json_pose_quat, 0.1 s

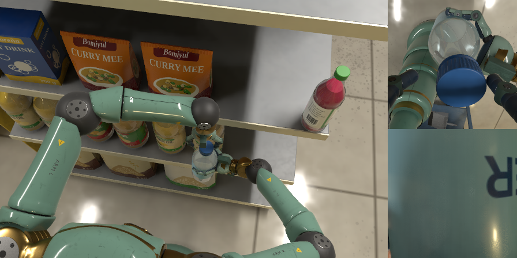R 367 -101 999, 17 93 -32, -98 17 -3, 52, tips 0 -31 96, 0 32 97. L 363 -114 1108, 0 0 -100, 10 -99 0, 49, tips 0 30 96, 0 -29 97. Camera 7 -177 1972, 41 10 -90, 18 -98 -3
{"right": {"position": [0.367, -0.101, 0.999], "rotation": [0.455, -0.529, 0.616, 0.366], "gripper": 0.052, "thumb": [0.000, -0.031, 0.096], "index": [0.000, 0.032, 0.097]}, "left": {"position": [0.363, -0.114, 1.108], "rotation": [0.002, -0.999, -0.051, 0.002], "gripper": 0.049, "thumb": [0.000, 0.030, 0.096], "index": [0.000, -0.029, 0.097]}}

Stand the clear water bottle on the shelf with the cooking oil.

{"right": {"position": [0.367, -0.101, 1.000], "rotation": [0.455, -0.529, 0.617, 0.365], "gripper": 0.037, "thumb": [0.000, 0.002, 0.085], "index": [0.000, -0.016, 0.072]}, "left": {"position": [0.363, -0.113, 1.108], "rotation": [0.002, -0.998, -0.067, 0.003], "thumb": [0.000, 0.031, 0.097]}}
